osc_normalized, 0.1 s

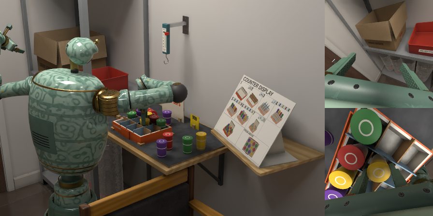R 395 -157 88, -1 1 -100, -85 -52 0, 51. L 184 631 423, 82 41 -41, 16 -83 -53, 110. Base. Camera -1296 -1654 1033, 72 59 -36, 63 -78 -1

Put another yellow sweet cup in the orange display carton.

[-0.002, 0.000, -0.002, 0.000, 0.000, 0.000, -0.10, 0.000, 0.000, 0.000, 0.000, 0.000, 0.000, -1.00, 0.000, 0.000, 0.000]
